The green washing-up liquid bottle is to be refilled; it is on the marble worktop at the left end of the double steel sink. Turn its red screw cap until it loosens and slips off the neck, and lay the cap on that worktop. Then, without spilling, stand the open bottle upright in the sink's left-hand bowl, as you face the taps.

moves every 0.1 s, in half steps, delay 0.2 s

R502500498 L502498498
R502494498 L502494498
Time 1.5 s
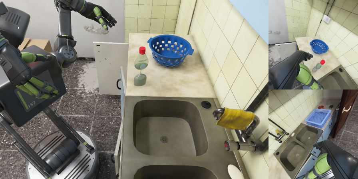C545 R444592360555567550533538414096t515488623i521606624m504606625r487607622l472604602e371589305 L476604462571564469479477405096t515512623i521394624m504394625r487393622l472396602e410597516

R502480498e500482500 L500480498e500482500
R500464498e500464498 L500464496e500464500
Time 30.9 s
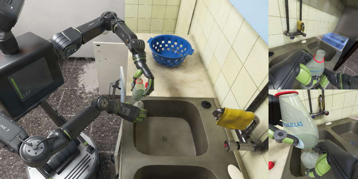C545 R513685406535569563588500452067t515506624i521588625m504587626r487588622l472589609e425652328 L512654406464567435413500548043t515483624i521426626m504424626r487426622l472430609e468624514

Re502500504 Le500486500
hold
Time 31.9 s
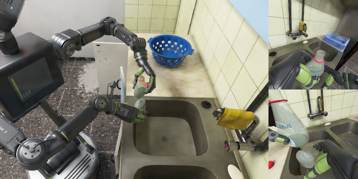C545 R510683403535569563588500452095t515492624i522602625m504602626r487602622l473597606e424652325 L515654411466567434411500546043t514483624i521427626m504424626r487425621l472430609e466632515

R478482473 L529510484500486500500e515494489
R472478472 L532516474500484500500e522544474
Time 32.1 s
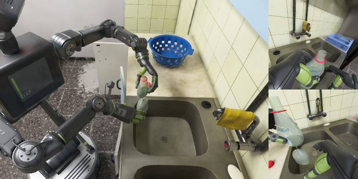C545 R508681400535569563588500452095t515492624i522602625m504602626r487602622l473598606e422650320 L519656411469567433409499541043t514483624i521427626m504424626r487425621l472430609e467634515

R468470468 L533520454500484498500
R463470460 L532526440500480498500
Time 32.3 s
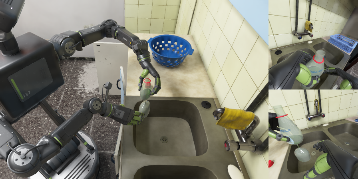C545 R505679397535569563588500452095t515492624i522602625m504602626r487602622l473598606e420649317 L523658409473567431407499536043t514483624i521427626m504424626r487425621l472430609e469639512

R463468456 L534536434500476498500
R463470460 L532548436500474498500e523578430
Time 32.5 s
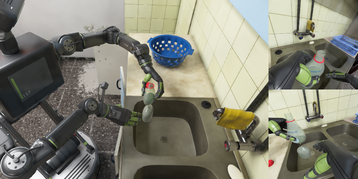C545 R501676393535569563588500452095t515492624i522602625m504602626r487602622l473598606e417647312 L528662403478567429404499529043t514483624i521427626m504424626r487425621l472430609e473648506

R468476468 L527560448500474498500e510576437
R474480476 L519574461500472498500
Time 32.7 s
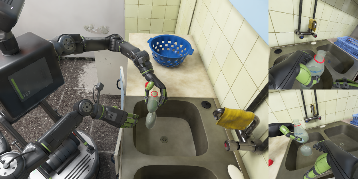C545 R498673389535569563588500452095t515492624i522602625m504602626r487602622l473598606e415646309 L531666397483567428402499522043t514483624i521427626m504424626r487425621l472430609e475652502

R483486485 L511582477500474498500
R489490493 L503580490500476498500
